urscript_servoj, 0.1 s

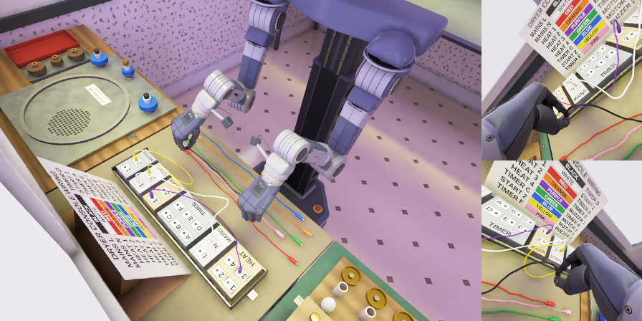R joints -11 26 -10 105 -20 -100 22, 500 -134 139, -2 -11 -99, 98 -21 1, 0, tips 15 36 124, 16 57 126, 7 44 65, -10 42 58, -22 41 52. L joints 2 26 -7 104 -2 -94 -2, 524 182 139, 1 10 -99, -100 9 0, 1, tips 14 -33 125, 17 -53 126, 7 -44 65, -10 -42 58, -22 -41 53. Torso joints 575. Base. Camera 883 437 920, -47 -41 -78, -71 70 7
servoj([-0.1931, 0.4515, -0.1779, 1.8371, -0.3495, -1.7518, 0.3861]) # right
rq_move(255) # right
set_thumb([0.015, 0.036, 0.124]) # right
set_index([0.016, 0.057, 0.126]) # right
set_middle([0.007, 0.044, 0.065]) # right
set_ring([-0.010, 0.042, 0.058]) # right
set_little([-0.022, 0.041, 0.052]) # right
servoj([0.0298, 0.4597, -0.1295, 1.8234, -0.0331, -1.6323, -0.0357]) # left
rq_move(252) # left
set_thumb([0.014, -0.033, 0.125]) # left
set_index([0.017, -0.053, 0.126]) # left
set_middle([0.007, -0.044, 0.065]) # left
set_ring([-0.010, -0.042, 0.058]) # left
set_little([-0.022, -0.041, 0.053]) # left
set_torso([0.575])
set_base([0.000, 0.000, 0.0000])

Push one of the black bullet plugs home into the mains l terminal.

servoj([-0.2357, 0.5098, -0.1360, 1.7587, -0.2525, -1.6791, 0.5058]) # right
set_thumb([0.015, 0.043, 0.122]) # right
set_index([0.017, 0.049, 0.124]) # right
set_middle([0.007, 0.044, 0.064]) # right
set_ring([-0.010, 0.042, 0.057]) # right
set_little([-0.021, 0.042, 0.052]) # right
servoj([0.0420, 0.5581, -0.0579, 1.6836, 0.1191, -1.5932, -0.0146]) # left
rq_move(255) # left
set_thumb([0.016, -0.048, 0.121]) # left
set_index([0.019, -0.040, 0.122]) # left
set_middle([0.007, -0.045, 0.063]) # left
set_ring([-0.010, -0.042, 0.057]) # left
set_little([-0.022, -0.042, 0.052]) # left
set_base([0.000, 0.000, 0.0005])
